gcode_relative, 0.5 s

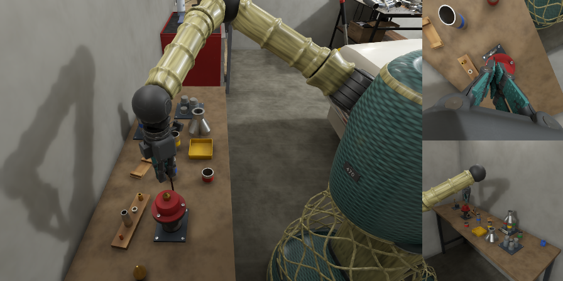R 713 -122 212, -1 -1 -100, -40 92 -1, 4. Camera 688 374 735, -17 -75 -64, -98 22 0

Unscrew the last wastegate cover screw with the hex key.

G91 G1 X17.9 Y-15.4 Z-2.8 A0.2 B-0.2 C-60.1 S0.0
